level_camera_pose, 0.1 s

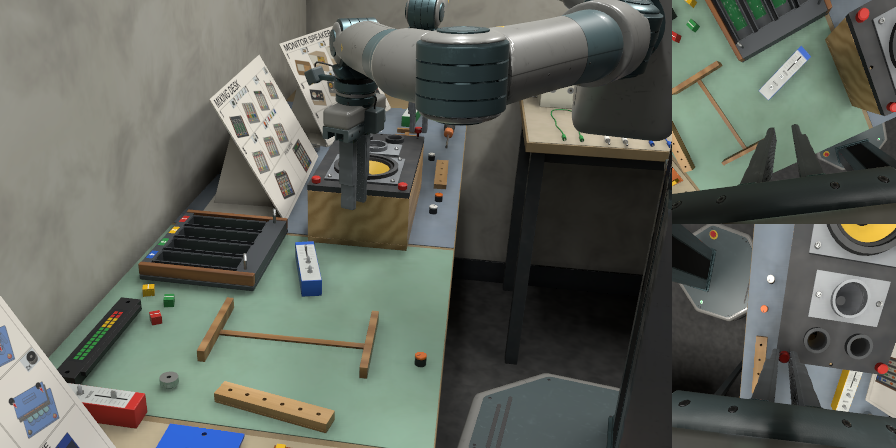R 195 519 1652, 0 100 0, -98 0 19, 16. L 35 487 1153, 0 100 0, 49 0 87, 26. Base. Camera 1451, 0 42 91, 100 -1 0
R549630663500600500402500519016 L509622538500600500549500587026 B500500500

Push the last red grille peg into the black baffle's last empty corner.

R549632663500600500402500519000
